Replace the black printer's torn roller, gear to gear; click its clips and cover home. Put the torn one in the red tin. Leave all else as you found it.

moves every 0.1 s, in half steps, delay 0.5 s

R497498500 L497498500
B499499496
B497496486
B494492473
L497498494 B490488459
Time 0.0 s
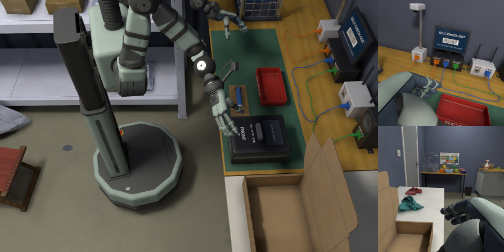C557 R527724400570563466470483406081t513490603i518589604m503590605r489590602e457654457 L537740519542560432420489442080t513510603i518411604m503411605r489410602e456672578

R497502492 B487485447
B485482436
B483479429
B482478424
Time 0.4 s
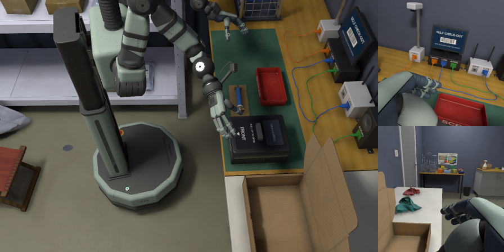C557 R523723395569563463467482407081t513490603i518589604m503590605r489590602e455654454 L537740513539560430417489445080t513510603i518411604m503411605r489410602e458672574

B481478421
B482479423
B482479425
B484481432
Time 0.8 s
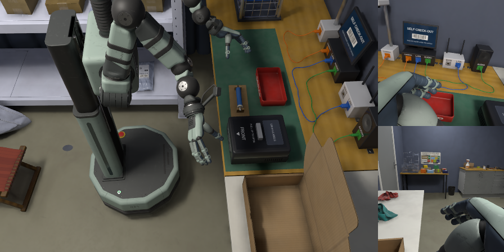C557 R504724371563563454454483413081t513490603i518589604m503590605r489590602e447654443 L535740486528560425410489457080t513510603i518411604m503411605r489410602e465672562

B486484441
B488486452
B491489463
B495493477
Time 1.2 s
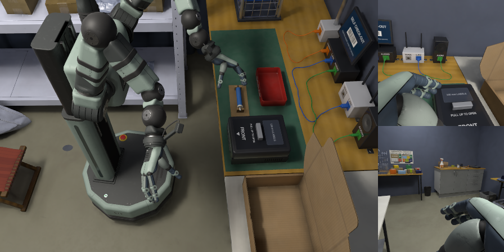C557 R469724342551563441435483426081t513490603i518589604m503590605r489590602e430654425 L525740447511560421403489479080t513510603i518411604m503411605r489410602e474672537

hold
hold
hold
hold
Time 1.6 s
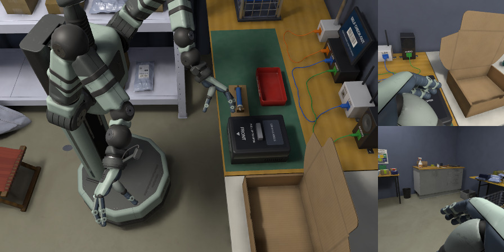C557 R438724326540563433424483438081t513490603i518589604m503590605r489590602e411654413 L512740420497560420401489496080t513510603i518411604m503411605r489410602e477672514

hold
hold
hold
hold
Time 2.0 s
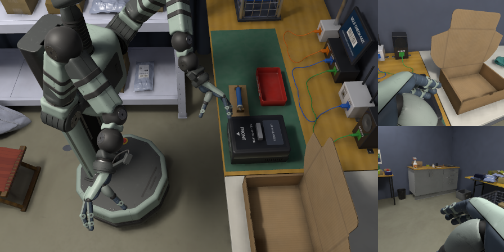C557 R435724325539563433423483439081t513490603i518589604m503590605r489590602e410654412 L511740417495560420401489497080t513510603i518411604m503411605r489410602e477672512

hold
R499504501 L499504501
R497518500e504520499 L497518500e501520499
R497536500e503538500 L497536500e501538499
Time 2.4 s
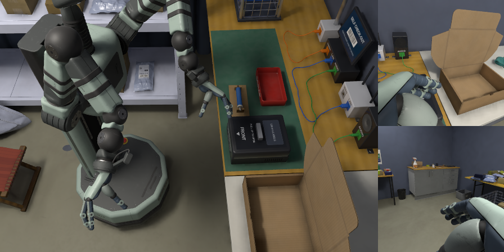C557 R435724325539563433422483439081t513490603i518589604m503590605r489590602e409654412 L510740417496560420401489497080t513510603i518411604m503411605r489410602e477672512

R499548501e504548499 L499548501e503550500
R499548501e506546497 L499546501e504548499
R497544503e503544497 L497544503e501546499
R497530503e494540503 L497530503e496538501
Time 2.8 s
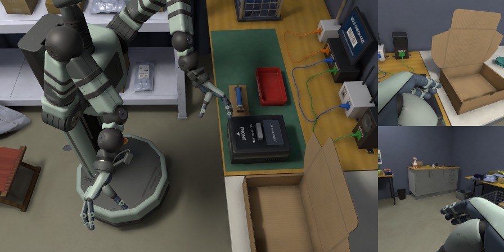C557 R435724325539563433423483439081t513490603i518589604m503590605r489590602e410654412 L511741417496560420401489497080t513510603i518411604m503411605r489410602e477672512

L497512500
L497500500
R497498500
hold
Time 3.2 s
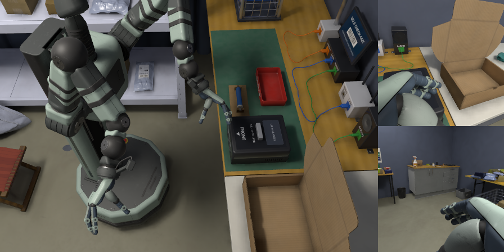C557 R435734325539563433423483439081t513490603i518589604m503590605r489590602e411662411 L511751417495560420401489497080t513510603i518411604m503411605r489410602e477681512

hold
hold
Lr500502500
Li501500500m501500500r500521501
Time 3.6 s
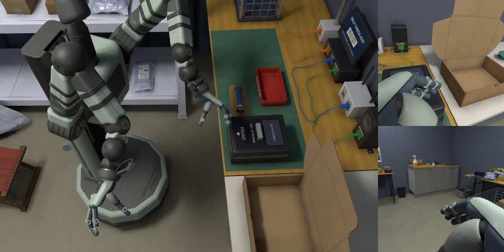C557 R435737325539563432422483439081t513490603i518589604m503590605r489590602e409667412 L510753417496560420401489497080t513510603i518411604m503411605r489410602e477685512

Li502500500r501546487
Lm502500500r502550465
Lr502532455
hold
hold
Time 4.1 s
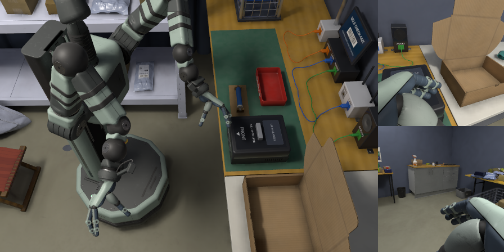C557 R435737325539563433423483439081t513490603i518589604m503590605r489590602e409667412 L510753417495560420401489497080t513510603i518411604m503411605r489410602e477685512

Lr500500496
Lr500500498
Ri499500500m500493500r500498500
Ri497500500m500474495r500479500
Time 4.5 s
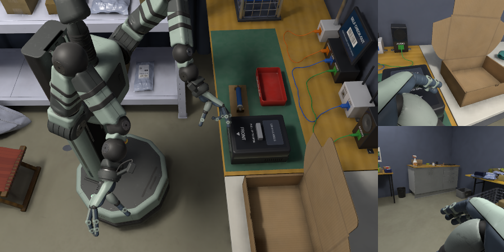C557 R435737325539563433423483439081t513490603i518589604m503590605r489590602e409667412 L510753417495560420401489497080t513510603i520411604m505411605r491465570e477685512

Ri496500500m501456478r501454487
Ri496500500m502457461r502451465
Rm501475464r502468455
Rm501492480r501490470
Rm500499493r501499487
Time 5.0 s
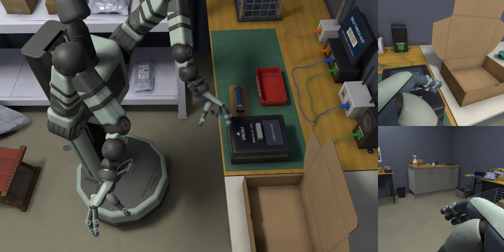C557 R435737325539563433423483439081t513490603i518589604m503588605r489589602e409667412 L510753417495560420401489497080t513511603i520411604m505411605r492466556e477685512

Rm500500498r500500495
hold
Re490496473
Re477494449
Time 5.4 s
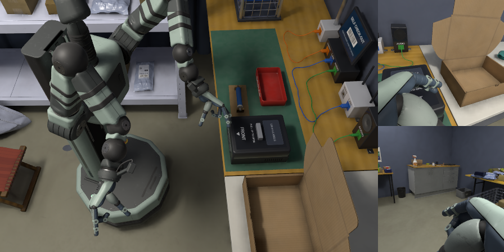C557 R435737325539563433423483439061t513490603i513589604m505537566r491534563e409667412 L510753417495560420401489497080t513511603i520411604m505411605r492466555e477685512

Re473496437
Re474500435
R500498500e477504435
R504502504501496501500t500503501i500493502e475510428 L507500504503500500500t500497501i500505501m500503500
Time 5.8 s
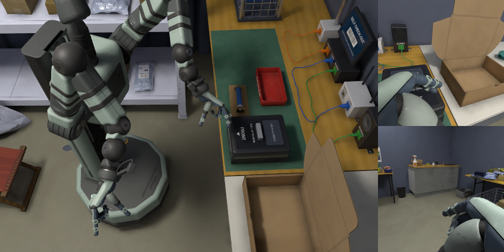C557 R435737325539563433423483439061t513489603i513589604m505537563r492534556e409667412 L510753417495560420401489497080t513511603i520411604m505411605r492466555e477685512

R509508511503490503500t500506501i500490501e470516420 L527508510508500497500t500494501i500509501m500506500
R514516520507482504500t500509501i500488501e467522414 L552516515517500497500t500491501i500511501m500509500
R523524525511474508500t500510501i500489500e467524422 L576526519525502494500t500490500i500510500m500510500
R528528531513468510500t500510500i500495500e474522438 L593530522531502494500t500493500i500504500m500506500
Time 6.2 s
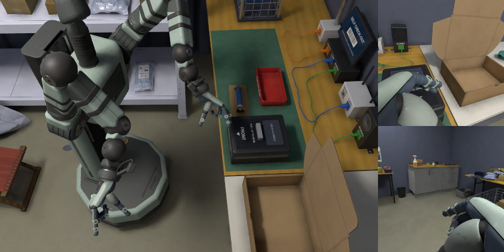C557 R435737325539563433422483439061t513489603i513589604m505537563r491534555e404666400 L510753417495560420401489497080t513511603i520411604m505411605r492466555e477685512

R531532534516466510500t500510500i500495500e478522451 L602534525532500493500t500496500i500503500m500505500
R533532535516464510500t500503500i500495500e478522453 L601532526532500493500t500496500m500502500
R531530534516464510500t501519499i502477497m500500498r500500499e476528451 L596532525532500493500t500483500i500508500m500508500r500500499
R529530534516464510500t499500500i500499500m500500499r500500501e476530451 L588528522528500494500t500498500i500501500m500502500r500500501
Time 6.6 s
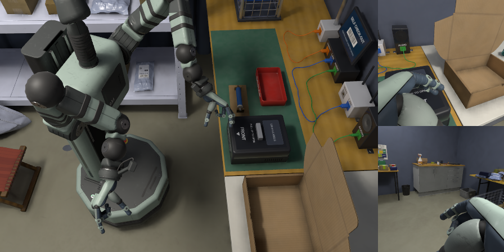C557 R437739327542565437427483434050t513495605i513578605m505537563r491534555e397669385 L516755419496565424401490497073t513505605i520420606m505416605r492466555e478686512

R529530534516464510500t500499500i500503500e479530456 L567522518523500494500m500501500r500500501
R533530535516464510500t500496500i499509501m500500501r500500501 L545514514516500496500
R533530535516466510500t500499500i499504500
R531528537516464510500 L504500504r500500499
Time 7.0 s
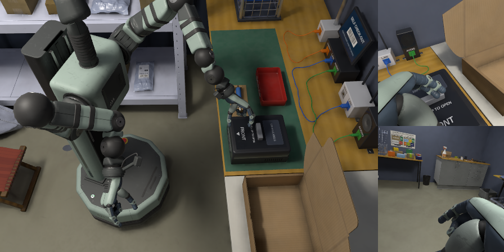C557 R444746334550575456446486417035t513506605i513571605m505537563r491534555e391674373 L537763424499581441400496496059t513497604i520426606m505424605r492466555e481690505

R533526538514462508500 L500498503500500500500
R536522538510462507500i500501500 L499498501
R536516538507462507500
R537510539504462507500
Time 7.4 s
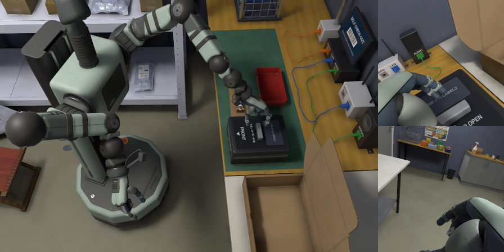C557 R451753341552582478470493405030t513509605i513567605m505537562r491534556e387679364 L552768428502590455400500496054t513494605i520427606m505427605r492466556e484695497

R537506542501460504500e504528473
R537502542500460503500e508534469
R537500542499460501500e510538467
R538498541497460500500e513536473
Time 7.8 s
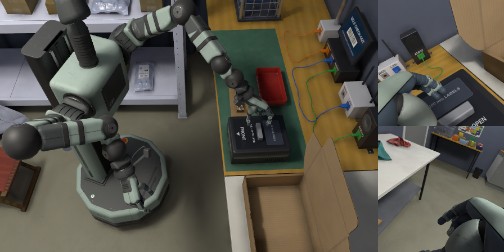C557 R458759349550587499497501400031t513509605i512569605m505537562r491534556e384684358 L552768428502590456400500496055t513495604i520427606m505427605r492466555e484696496

R538498541497460500500e517536477
R537498542497460503500e517528480
R538498544499460501500
R538498544499460499500
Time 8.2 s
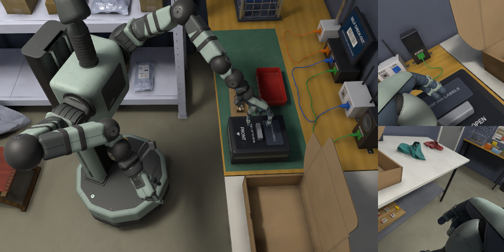C557 R467760359544589516528503404031t513509605i512569605m505537562r491534556e385691352 L553768428502590456400500496055t513495604i520427606m505427605r492466555e484696496

R537500542497462494500
R537500542497462492500
R537498542499462490500
R536498541499462487500
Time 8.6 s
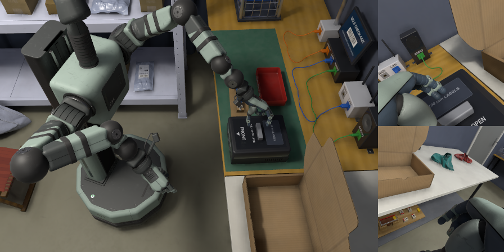C557 R474760367538589524551502414031t513509605i512569605m505537562r491534556e388696349 L553768428502590456400500496055t513495604i520427606m505427605r492466555e484696496

R533500541498462484500
R533500541500464483500
R534498539501464482500
R536498541500464480500
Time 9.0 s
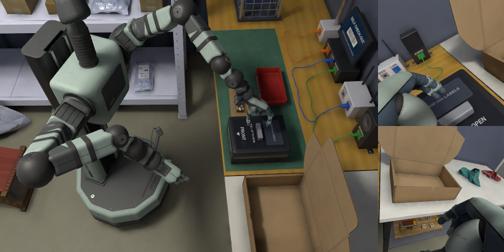C557 R482760375532589532573498432031t513509605i512569605m505537562r491534556e391699347 L553768428502590456400500496055t513495604i520427606m505427605r492466555e484696496

R534500539500464480500
R533500541498464482500
R533502541498466482500
R533508541501466482500
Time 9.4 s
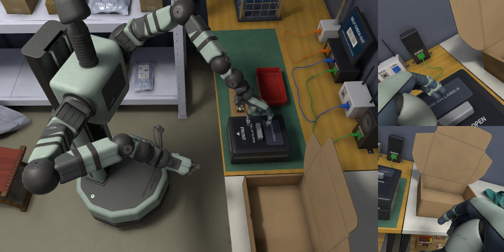C557 R490760385531586541589488457031t513509605i512569605m505537562r491534556e394706344 L552768428502590456400500496055t513495604i520427606m505427605r492466555e484696496

R533522538501466482500
R528536531501470484500
R516546521500482492500
R504540510500492494500
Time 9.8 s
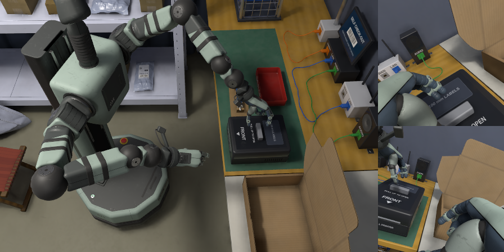C557 R497760392531582547595477478031t513509605i512569605m505537562r491534556e397709343 L553768428502590456400500496055t513495604i520427606m505427605r492466555e484696496

R499522504500498497500
hold
hold
hold
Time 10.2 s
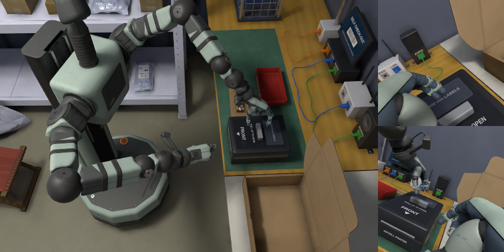C557 R504765399529579555594465500031t513509605i512569605m505537562r491534556e406714343 L553768428502590456400500496055t513495604i520427606m505427605r492466555e484696497

hold
hold
R499498504 L499498504
hold
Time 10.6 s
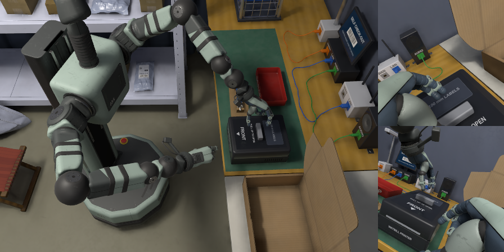C557 R505770400529578556593463504031t513509605i512569605m505537562r491534556e409717343 L552768428502590456400500496055t513495604i520427606m505427605r492466555e484695497

R499496504
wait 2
L501508501t500499500m500501500
L504518501t500495500i500503500m500505500
L508530500i500504500
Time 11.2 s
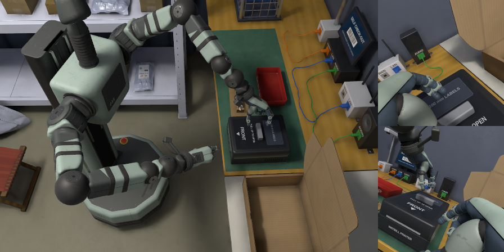C557 R505770401529578556593463504031t513509605i512569605m505537562r491534556e409717343 L553768428502590456400500496055t513495604i520427606m505427605r492466555e484695497

L511534500t500495500i500504500m500505500
L507534501t500495500i500504500m500505500
L504530501i500504500m500505500
L500524500t500496500i500505500m500505500
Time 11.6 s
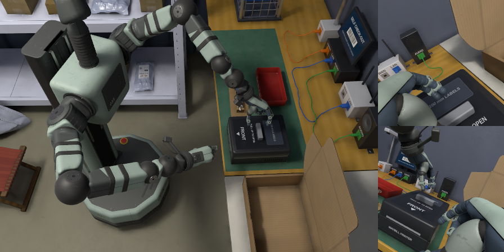C557 R505770401529578556593463504031t513509605i512569605m505537562r491534556e409717343 L553769428502590456400500496055t513495604i520427606m505427605r492466555e484696497

L499518501t500496500i500505500m500505500
Lt500496500i500505500m500505500
Lt500496500i500506500m500505500
Lt500496500i500506500m500505500
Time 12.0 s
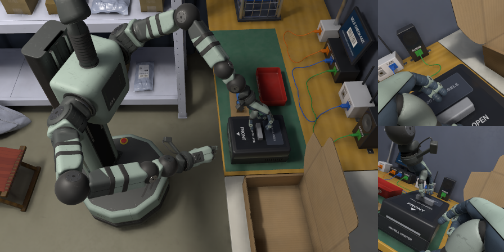C557 R505770401529578556593463503031t513509605i512569605m505537562r491534556e409717343 L555775428501590456400500496044t513489605i520431606m505433605r492466555e487700495

Lt500496500i500506500m500505500
Lt500496500i500506500m500505500
Lt500496500i500506500m500505500
Lt499495500i500506500m500505500
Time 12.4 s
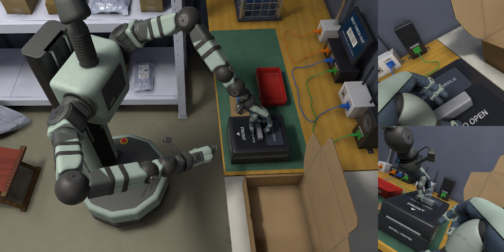C557 R505770401529578556593463504031t513509605i512569605m505537562r491534556e409717343 L555779428502590456400500496033t513484605i520437606m505439605r492466555e488702494

L497500503t499495500i500503500m500500499
Lt500495500i500501499m500499499
Lt501493498i499507498m500505498
Lt502478491i498515494m499514494r500500498
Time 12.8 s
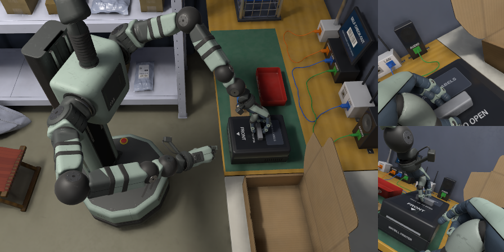C557 R505770401529578556593463503031t513509605i512569605m505537562r491534556e409717343 L555779428502590456400500496022t513480605i520445606m505446605r492466555e488702494

Lt504465481i496523490m499521490
Lt505462477i496524488m498522488r500500497
L497494503
L497490503r500500498
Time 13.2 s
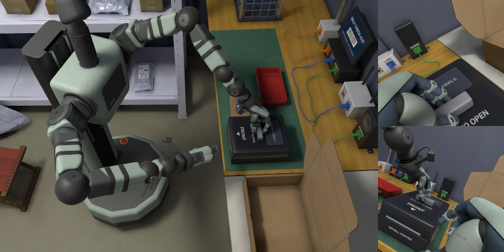C557 R505770401529578556593463504031t513509605i512569605m505537562r491534556e409717343 L555779428502590456400500496015t513475605i520447606m505446605r492466555e488702494

L499488501r500500498
L497484503r500500498
L497482503
L497480503r500499498
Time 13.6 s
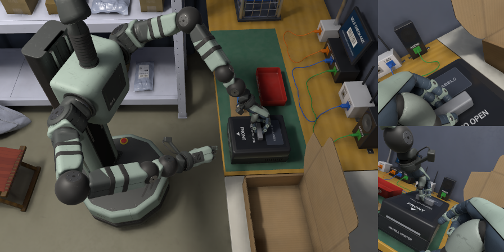C557 R505770401529578556593463503031t513509605i512569605m505537562r491534556e409717343 L555780428502590456400500496011t513473604i521449605m504449605r492466553e488702494

L497476503
L497474503
L496486504r500499498
L499494501
